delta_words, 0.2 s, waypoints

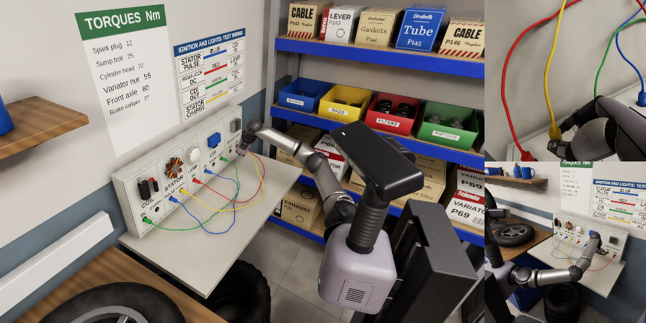R 9 709 1151, -8 54 84, -46 73 -51, 3, tips 13 28 104, 13 49 106, 5 38 53, -9 36 47. Base. Camera 810, 0 56 83, 100 -1 0

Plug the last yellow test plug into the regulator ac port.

R left 26 down 21 away 10 tipaway 1 ccw 7 tipright 4 close 3t501511497i501489496m500499500r500500500 B500500500
